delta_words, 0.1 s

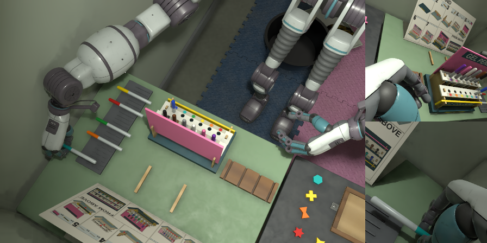R -397 1097 351, -8 100 2, -46 -2 -89, 6, tips 22 44 153, 31 70 154, 7 70 154. L 308 983 377, -65 47 60, 51 -31 80, 40, tips 21 -28 153, 30 -88 155, 6 -88 154. Camera 1147, -1 93 37, 100 1 0

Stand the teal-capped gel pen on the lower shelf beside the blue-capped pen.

R right 13 up 34 away 12 tipaway 1 ccw 2 tipleft 4 close 6t502522492i499487495m500492496 L right 0 open 1t500501500i500500500m500500500
